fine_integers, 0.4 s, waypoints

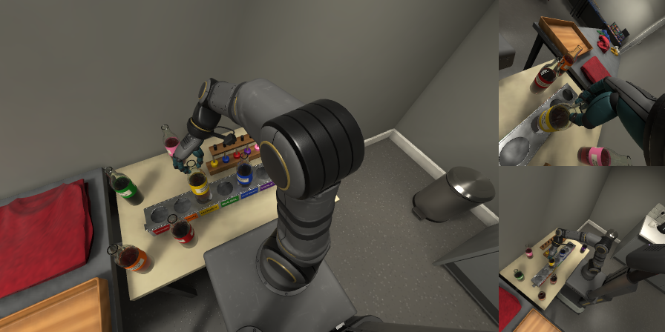R 372 130 238, 0 0 -100, -9 100 0, 18, tips 13 23 104, 18 53 105, 3 54 105. Base. Camera 4 129 733, 51 -24 -83, -43 -90 0
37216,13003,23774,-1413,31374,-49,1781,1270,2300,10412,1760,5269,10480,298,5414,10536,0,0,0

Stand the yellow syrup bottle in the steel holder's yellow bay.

37193,12915,22952,-1465,31367,-73,285,1389,3762,9943,1705,4436,10189,320,4791,10310,-7,8,0
